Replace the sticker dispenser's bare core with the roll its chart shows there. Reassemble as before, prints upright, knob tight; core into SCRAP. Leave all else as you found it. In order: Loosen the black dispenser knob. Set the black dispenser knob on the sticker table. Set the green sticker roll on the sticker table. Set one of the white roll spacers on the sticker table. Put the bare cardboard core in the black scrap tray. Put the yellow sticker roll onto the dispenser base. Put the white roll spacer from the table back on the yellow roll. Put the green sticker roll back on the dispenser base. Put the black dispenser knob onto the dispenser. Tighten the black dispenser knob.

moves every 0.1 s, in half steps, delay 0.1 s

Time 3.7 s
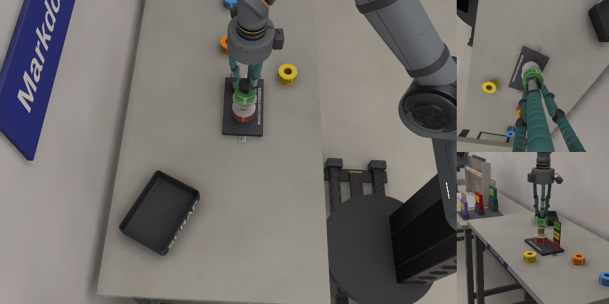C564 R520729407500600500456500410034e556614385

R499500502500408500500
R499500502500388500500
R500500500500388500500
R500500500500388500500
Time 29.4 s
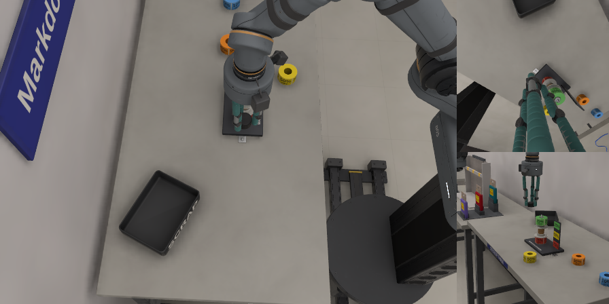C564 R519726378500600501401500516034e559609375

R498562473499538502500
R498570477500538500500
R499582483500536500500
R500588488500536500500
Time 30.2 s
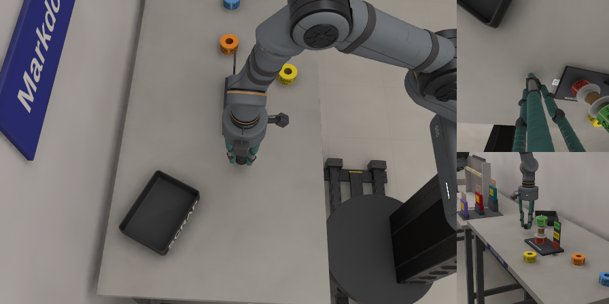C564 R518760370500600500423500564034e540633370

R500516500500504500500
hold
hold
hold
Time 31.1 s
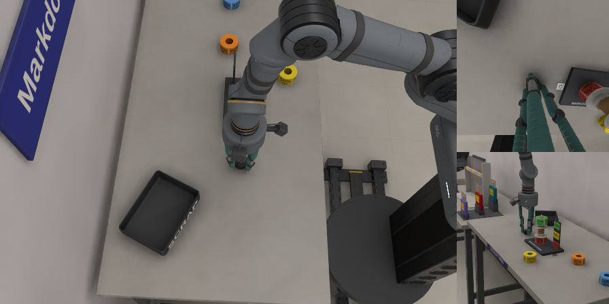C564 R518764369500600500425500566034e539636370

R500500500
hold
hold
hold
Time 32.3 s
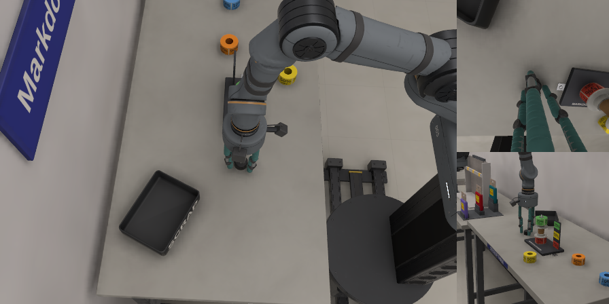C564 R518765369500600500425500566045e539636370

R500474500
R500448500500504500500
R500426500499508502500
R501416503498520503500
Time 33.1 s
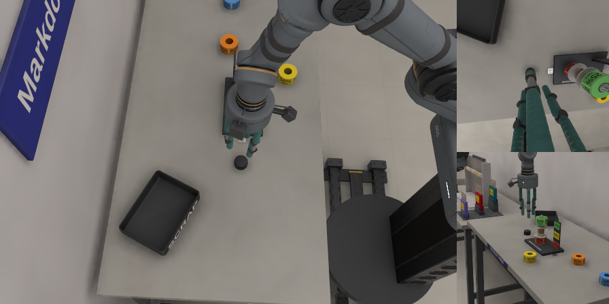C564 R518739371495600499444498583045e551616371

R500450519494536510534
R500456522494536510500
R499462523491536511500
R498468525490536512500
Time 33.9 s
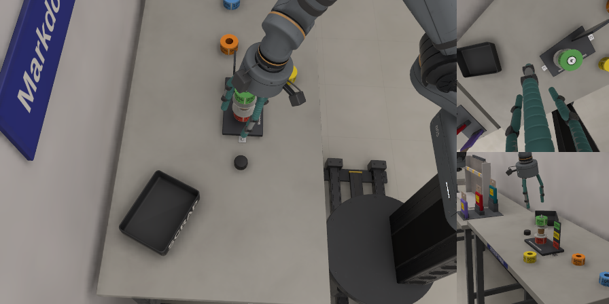C564 R518723381474596493497507600079e570603383

R500488533484532514500
R501490532484532514500
R501494529483532513500
R498496525481532511500
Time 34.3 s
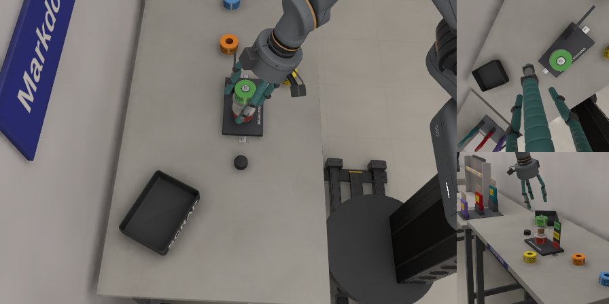C564 R518721388463592490520519596079e579605391

R498498522480532509500
R499498521480532509500
R499496521480532509500
R500496522480532509500
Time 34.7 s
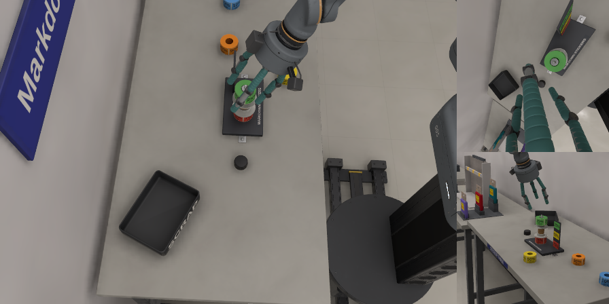C564 R517720392455588487539532586079e585608396

R499496523477532509500
R500498522476530508500
R500498522476530508500
R498498522476528508500
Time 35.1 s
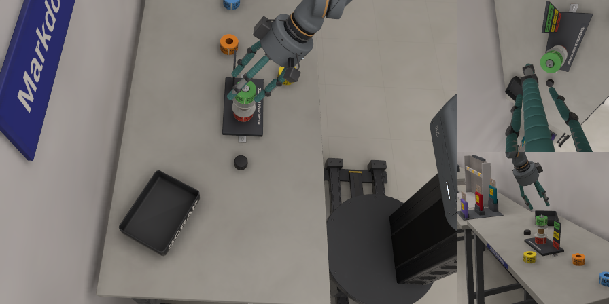C564 R517720397445582484556550565079e594613401

R500498522477528507500
R500500522477528507500e513512517
R500500522474528507500e505510522
R500504522472528506500e496510526
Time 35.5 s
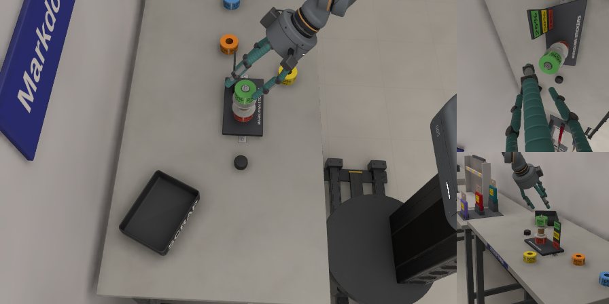C564 R517719401439577482564562545079e597616404

R500508522474526507500e493514526
R499516516480520506500e488518523
R500522512486512503500
R500518504494506501500
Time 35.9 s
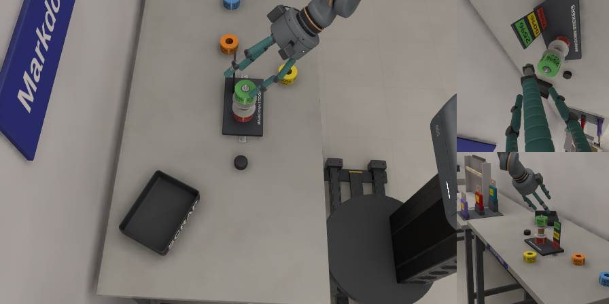C564 R517722406432570480567571521079e595619410

hold
hold
hold
R500508500
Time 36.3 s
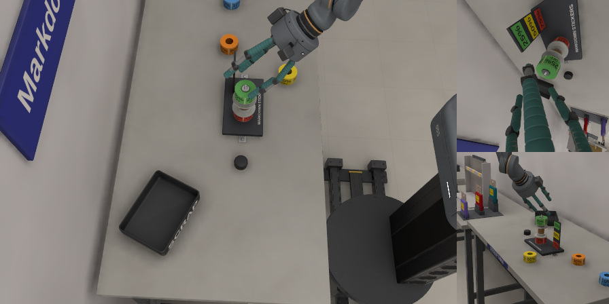C564 R517723406432570480567571520079e595620410

R500518500e485510505
R501532498e476518508
R499542497e474524507
R499536497e477524507
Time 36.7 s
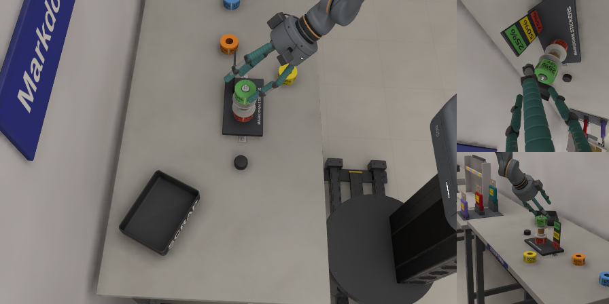C564 R517728406432570480567571520079e592623411

R501524498500500500478
R500510500
R500504500
R500502500
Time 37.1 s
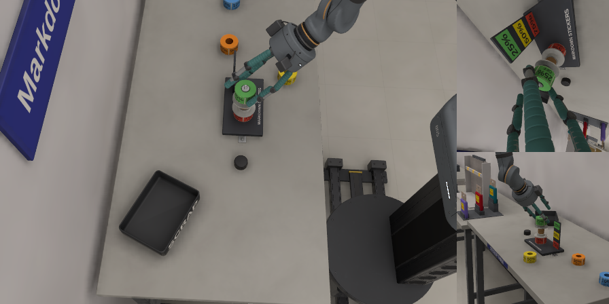C564 R517733406431570480567571520065e588627412

hold
hold
hold
hold
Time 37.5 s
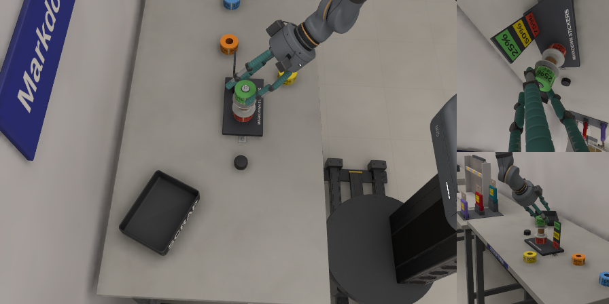C564 R517733406431570480567571520061e588627412

R500488500498500499505
R500472500
R498448499
R504430493
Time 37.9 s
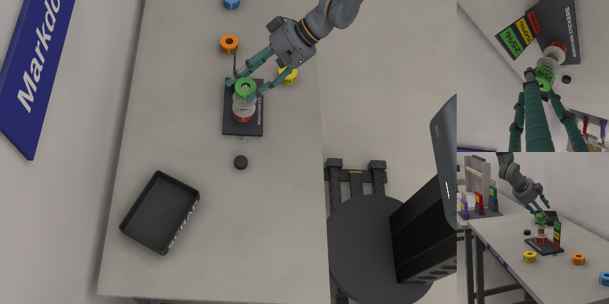C564 R517729406432570480568571519061e589624412

R527434472500496500500
R550452447500492500500
R566476430500490500500e535466468
R573500423500490500500e523478467
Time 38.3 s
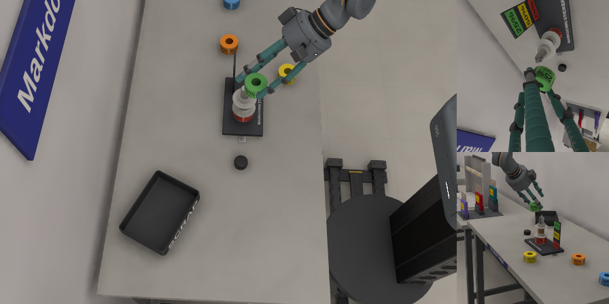C564 R524716398432570478567571522061e597612407

R573522423500490500500
R570538428498490499500
R562556435498490499500
R554574444498492499500
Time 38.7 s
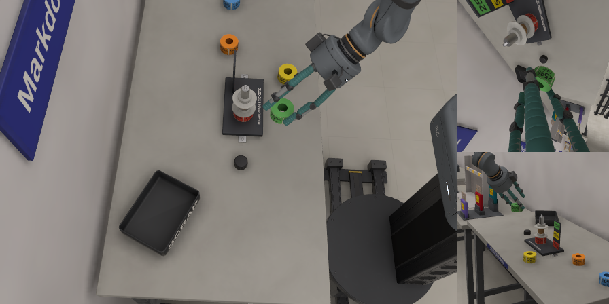C564 R540722382434570474565571527061e601611400

R540590459498492499500e444580495
R527600472500492500500e426598505
R514602485500494500500e423610510
R507598493e430610510
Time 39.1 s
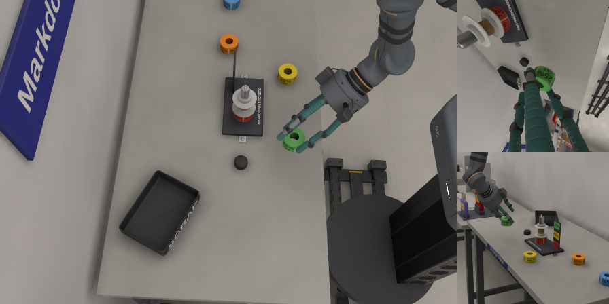C564 R548742374435570470563571530061e590629398

R504580498e445590508
R503558499e465566506
R503534499e480538502
R500518500501500498513
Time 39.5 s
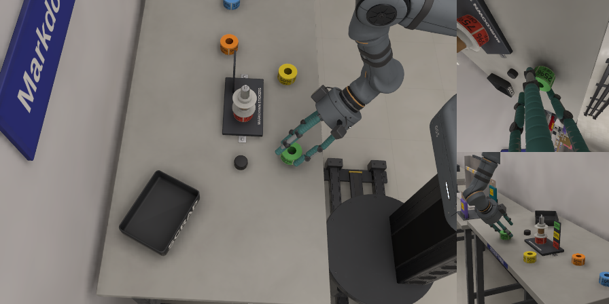C564 R548758374436570469563571530061e577651400

hold
R500502500500500500500
hold
hold
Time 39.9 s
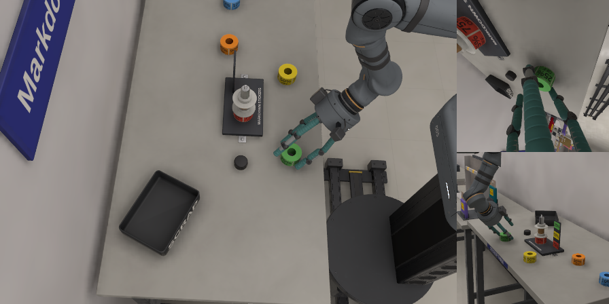C564 R548759374436570469564571530074e577652400

hold
R500486500
R500468500
R500440500
R498416503
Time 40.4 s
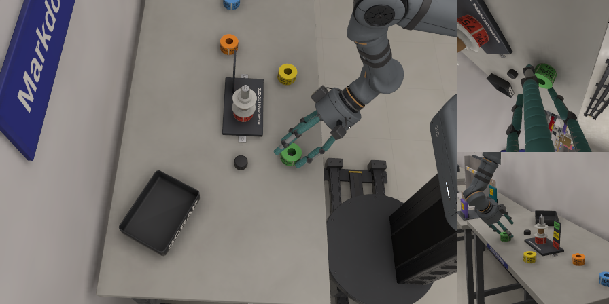C564 R548756374436570469564571530074e577648399

R493402507500502500500
R484396514501504498486e564378493
R469400530499506497500
R458410547501508498500e575408512
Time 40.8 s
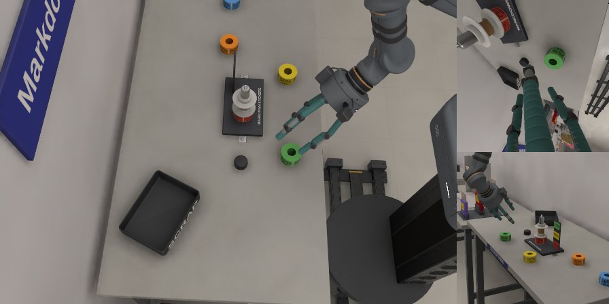C564 R546733376436571471565570529071e589619399

R442440565501508498500
R429462578501508498500
R424484582499510497500
R423500584501512498500
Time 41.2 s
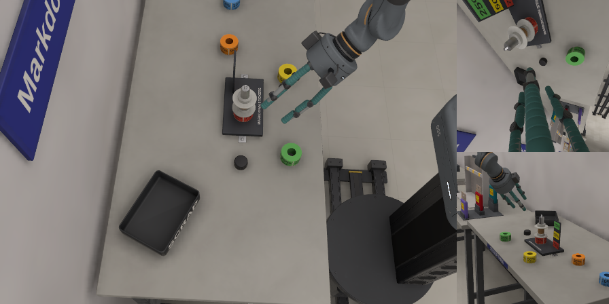C564 R535722388436572475567569527060e595611404

R432518577503512499500
R442536565502510501500
R466560538500508500500
R488574511
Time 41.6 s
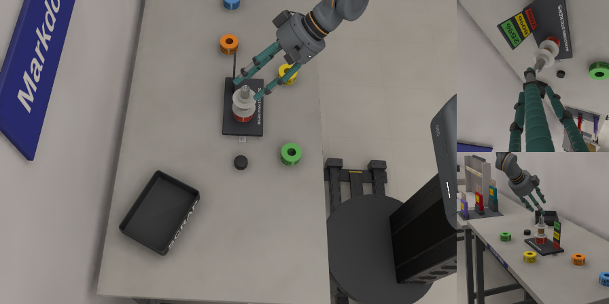C564 R520725405435573480570568522060e587616412

R500562500
R502542497502500501477
R504522498
R501508498
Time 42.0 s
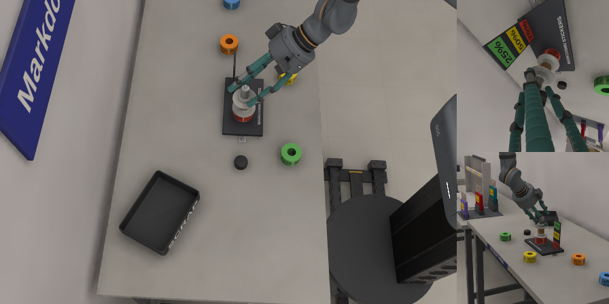C564 R519738406435573481570568521059e581627415

hold
hold
R501490498
R500474500
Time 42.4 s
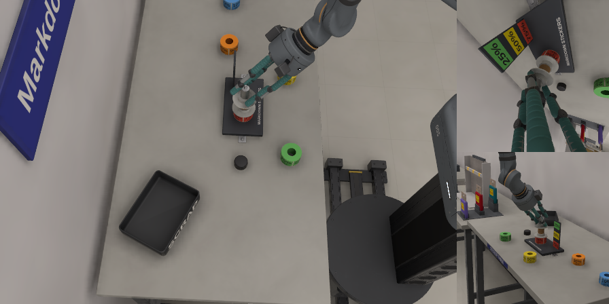C564 R519739406435573481570568521043e581628415

R500450500500500500505
R501432498
R517426496500502500500
R535432494
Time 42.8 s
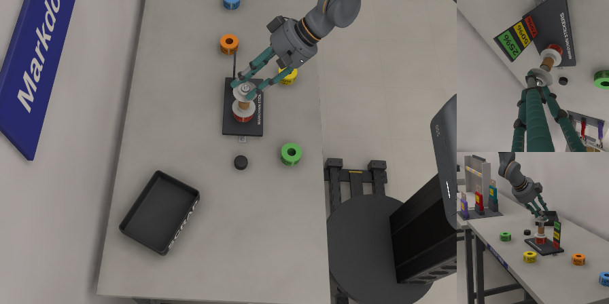C564 R519727406435573481570568521042e587615412

R564454489499504502500
R590484486499506502500e566476490
R596514483499506502500
R591540484498504499500
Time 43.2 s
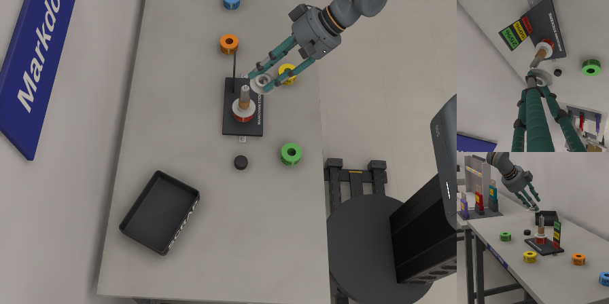C564 R534719404433573484571569518042e600609409

R571566489498504499500
R551586490498504499500
R535598494
R524600496501502498500e453602522
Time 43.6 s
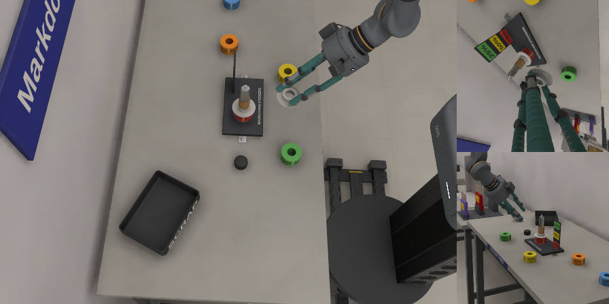C564 R549735401433573486571569515042e596625413

R514598497e442606525
R504592500501502498500e442604525
R502574501e459582516
R501554498
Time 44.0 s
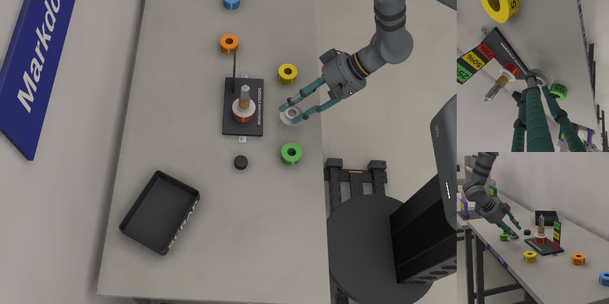C564 R551755401433573487572568515042e586646418

R501530498e482538505
R501516498500500500513e487520506
R500506500e495506504
Re498504503
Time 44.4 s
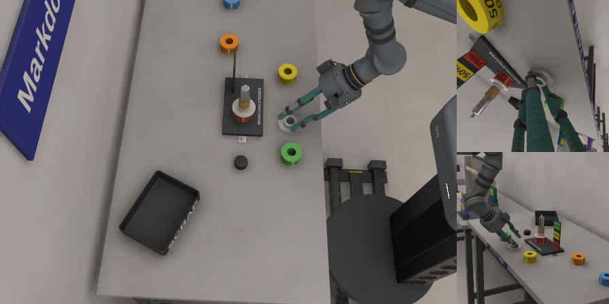C564 R551761401433573487572568515045e583652419

R502500501
hold
hold
hold
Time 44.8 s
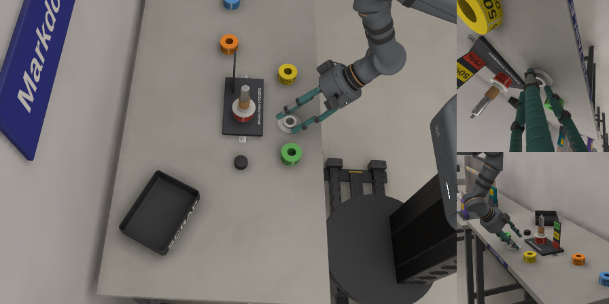C564 R551761401433573487572568514056e583652420

hold
R500488500
R500470500
R500444500501500498500
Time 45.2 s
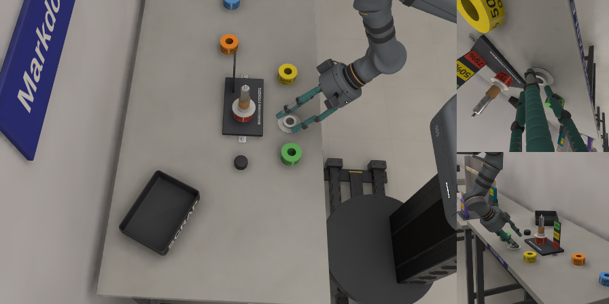C564 R551760401433573487572568515055e583651420

R497420501502498497500
R493404500503494495500e532378480
R486396500504490490500
R473398502507486485500e561364453
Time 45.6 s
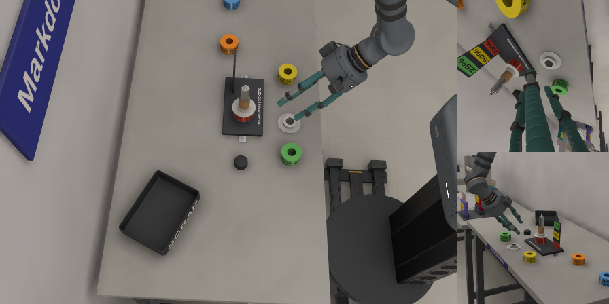C564 R550738401437576486574565519055e589624415

R457408504508484484496e559384448
R440428509509482482500e527424461
R426456512510480480500e481456474
R425480517509482482500
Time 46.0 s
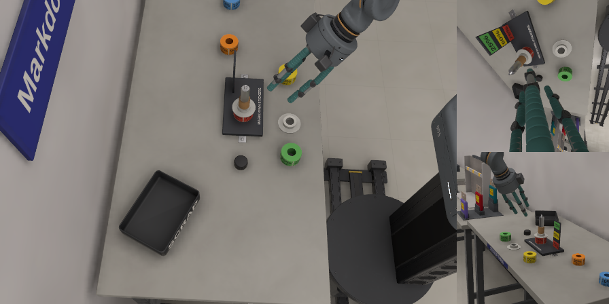C564 R538723402450585483578553534055e594606407

R436494511508484484500
R446498506507482485500
R449504505508480484500
R448510507506480483500
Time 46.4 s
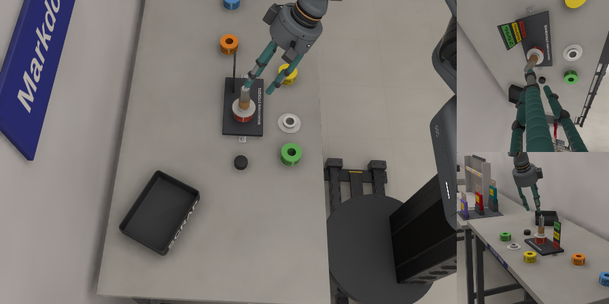C564 R527722404462590481578543546052e583605405

R452524508505482484500
R471552508505488489500
R488576504503494495500
R496584502
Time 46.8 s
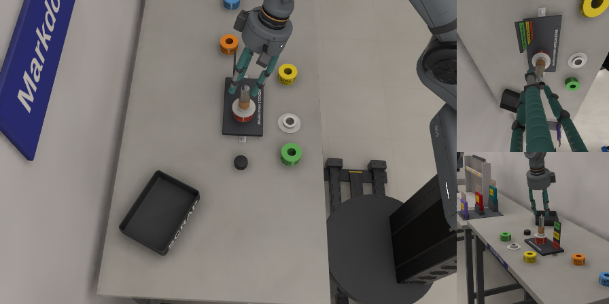C564 R518733405474594480576533556051e566614405

R502578501
R504556500
R503534502503500499480
R502516501
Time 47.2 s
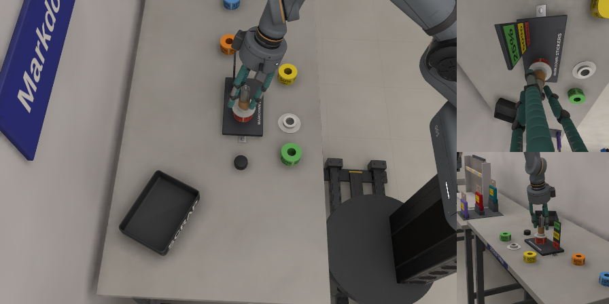C564 R518746405474595481576532556051e561624408

R501506498500500500500
hold
hold
hold
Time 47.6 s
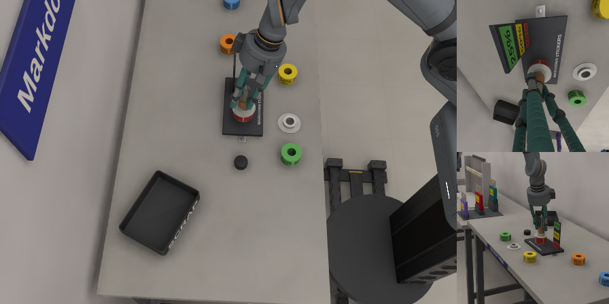C564 R518746405474595481576532556035e561624408

hold
hold
hold
R500488500500500500507
R500474500
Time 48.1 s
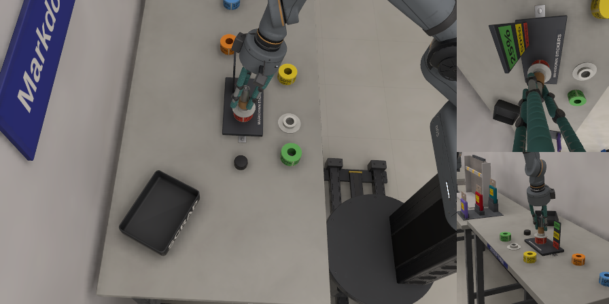C564 R518746405474595481576532556035e561624408

R500452500
R497432501
R498418499
R498416496
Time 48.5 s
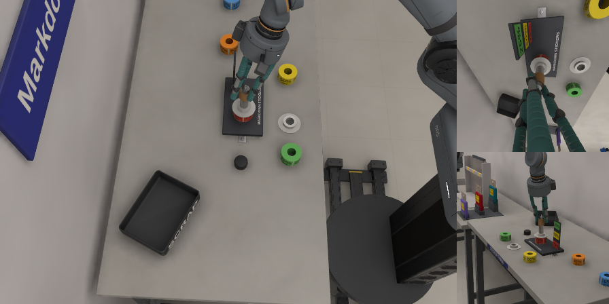C564 R518732405474595481576532556035e566613404

R486422481
R471436460499498502500
R455462436500496500500
R443486419500496500500
